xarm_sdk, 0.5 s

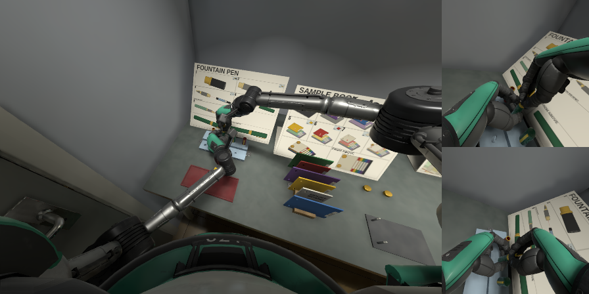R 557 -6 103, 2 -3 -100, 72 69 -1, 0, tips 15 39 124, 24 56 126, 6 51 124, -10 43 56, -22 42 51. L 555 -1 60, 77 -40 -50, -46 -89 0, 9, tips 15 -34 124, 24 -58 125, 6 -59 125, -10 -40 58, -21 -40 53. Base. Head 1 50. Camera 99 1 572, 60 1 -80, 2 -100 0
right.set_servo_cartesian([557.2, -6.1, 102.8, -179.5, 1.8, 133.7])
right.set_gripper_position(0)
right.move_thumb(14.9, 38.7, 124.0)
right.move_index(23.6, 55.7, 125.9)
right.move_middle(5.5, 51.3, 124.5)
right.move_ring(-9.9, 43.0, 56.1)
right.move_little(-22.1, 42.2, 50.9)
left.set_servo_cartesian([554.8, -0.9, 59.8, -179.6, -60.0, -27.7])
left.set_gripper_position(83)
left.move_thumb(14.8, -34.3, 124.4)
left.move_index(24.0, -58.1, 125.1)
left.move_middle(6.4, -59.2, 125.3)
left.move_ring(-9.9, -40.1, 58.4)
left.move_little(-21.1, -39.7, 52.8)
base.move(0.0, 0.0, 0.0)
head.move(1.0, 50.1)

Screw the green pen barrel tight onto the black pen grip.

right.set_servo_cartesian([556.1, -4.8, 102.6, -179.9, 1.9, 79.1])
right.move_thumb(18.3, 51.5, 119.5)
right.move_index(21.0, 42.5, 120.9)
right.move_middle(6.3, 50.9, 124.4)
right.move_ring(-10.1, 42.8, 56.0)
right.move_little(-21.6, 41.8, 51.2)
left.set_servo_cartesian([554.6, -0.3, 60.1, -179.6, -60.1, -27.6])
left.set_gripper_position(0)
left.move_thumb(16.9, -49.4, 119.7)
left.move_index(22.7, -51.7, 122.7)
left.move_middle(5.5, -52.3, 122.6)
left.move_ring(-9.9, -41.1, 56.4)
left.move_little(-21.1, -40.7, 51.8)
base.move(0.1, -0.1, 0.0)
head.move(0.9, 50.1)
